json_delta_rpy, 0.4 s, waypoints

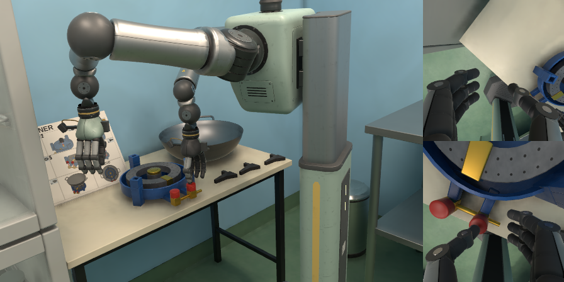R 350 24 74, 0 5 -100, 16 -99 -5, 45, tips 0 -32 143, 23 31 146, 0 31 146, -23 31 146. L 470 357 237, 0 2 -100, 33 -94 -2, 47, tips 0 33 145, 23 -31 147, 0 -31 147, -23 -31 147. Base. Camera -400 1211 684, 46 -83 -32, -88 -47 -7

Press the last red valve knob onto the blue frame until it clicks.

{"right": {"position": {"x": 1.8, "y": 1.1, "z": -0.5}, "rotation": {"roll": -2.2, "pitch": -0.3, "yaw": -0.1}, "grip": 0.38, "thumb": {"thumb_x": 0.0, "thumb_y": -2.3, "thumb_z": 2.1}, "index": {"index_x": 0.0, "index_y": 0.6, "index_z": 0.0}, "middle": {"middle_x": 0.0, "middle_y": 1.4, "middle_z": 0.7}, "ring": {"ring_x": 0.0, "ring_y": 0.6, "ring_z": 0.0}}, "left": {"position": {"x": 1.4, "y": 0.7, "z": -0.7}, "rotation": {"roll": 0.0, "pitch": 0.1, "yaw": 0.2}, "thumb": {"thumb_x": 0.0, "thumb_y": -0.1, "thumb_z": 0.1}, "index": {"index_x": 0.0, "index_y": 0.1, "index_z": 0.1}, "middle": {"middle_x": 0.0, "middle_y": 0.2, "middle_z": 0.0}, "ring": {"ring_x": 0.0, "ring_y": 0.1, "ring_z": 0.1}}, "base": {"forward": 0.4, "left": -0.5, "turn_left": 0.0}}
